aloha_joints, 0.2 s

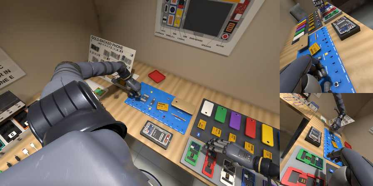R joints 26 25 -35 85 84 -76 -73, 460 -65 89, -4 26 -97, -13 96 26, 96, tips 15 -12 123, 21 106 124, 4 106 125, -13 107 122, -28 104 102. L joints 8 69 -31 70 118 -64 -91, 384 484 45, -10 -5 -99, -44 90 0, 6, tips 17 -32 106, 18 -62 108, 6 -43 74, -10 -40 66, -22 -39 60. Torso joints 814. Base. Head 51 51. Camera 97 60 715, 39 49 -78, 78 -62 0
[0.135, 1.197, -0.534, 1.215, 2.060, -1.119, -1.583, 0.06, 0.017, -0.032, 0.106, 0.018, -0.062, 0.108, 0.006, -0.043, 0.074, -0.010, -0.040, 0.066, -0.022, -0.039, 0.060, 0.456, 0.437, -0.614, 1.489, 1.458, -1.326, -1.273, 1.00, 0.015, -0.012, 0.123, 0.021, 0.106, 0.124, 0.004, 0.106, 0.125, -0.013, 0.107, 0.122, -0.028, 0.104, 0.102, 0.814, 0.000, 0.000, 0.000, 0.898, 0.891]

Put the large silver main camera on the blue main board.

[0.183, 1.145, -0.544, 1.123, 2.037, -1.184, -1.649, 0.07, 0.017, -0.031, 0.106, 0.018, -0.063, 0.107, 0.006, -0.043, 0.074, -0.010, -0.041, 0.066, -0.021, -0.039, 0.059, 0.455, 0.438, -0.614, 1.491, 1.458, -1.326, -1.273, 1.00, 0.015, -0.012, 0.123, 0.021, 0.106, 0.124, 0.004, 0.106, 0.125, -0.013, 0.107, 0.122, -0.028, 0.104, 0.102, 0.814, 0.000, 0.000, 0.000, 0.896, 0.891]
